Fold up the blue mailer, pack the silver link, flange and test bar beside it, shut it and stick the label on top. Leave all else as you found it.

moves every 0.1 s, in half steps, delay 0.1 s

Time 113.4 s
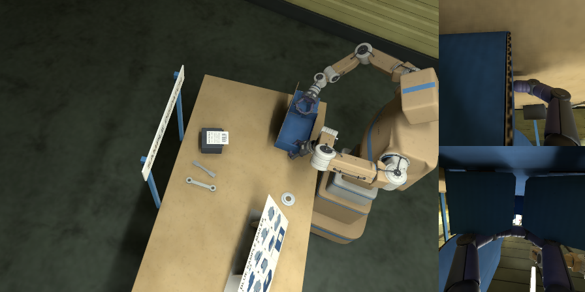C563 R635911516449522417586503448000t500493629i500503630e717859583 L619926466446582522463501407005t500509626i500487627e631838416

hold
Lt500489495i500513493
hold
hold
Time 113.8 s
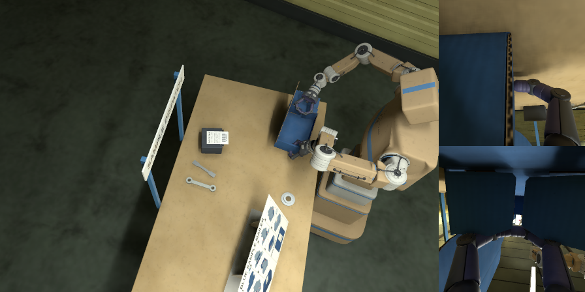C563 R635911516449522417586503448000t500493629i500503630e716859583 L619927466447582522463501407005t500509626i500488626e631838415

Lt500490495i500511493
hold
L507524505i500511494
L507526505t500490496
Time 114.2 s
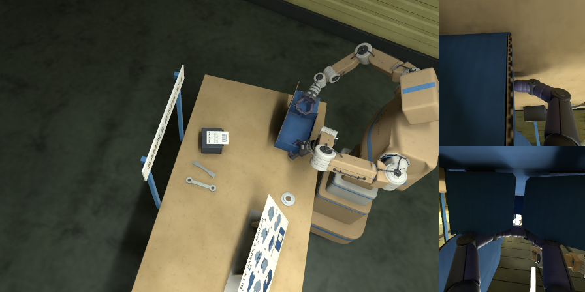C563 R635911516449522417586503448000t500493629i500503630e716859583 L619927466448582522463501407005t500509626i500488626e631838415

L505528503
Li500510494
L505526503
hold
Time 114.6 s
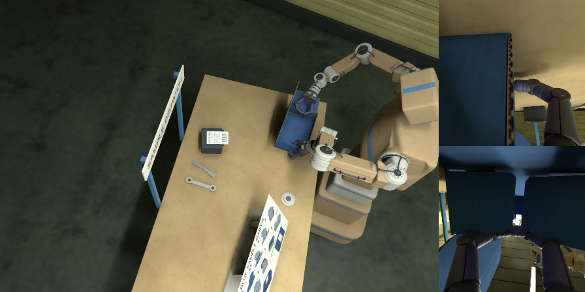C563 R635911516449522417586503448000t500493629i500503630e716859583 L619927466448583521463501407005t500510627i500488626e631838415

hold
L505518503t500489494i500512493
L504508502501500507500t500487493i500514491
L504500502500500506500t500484491i500518489
L503494500501498504500t500483491
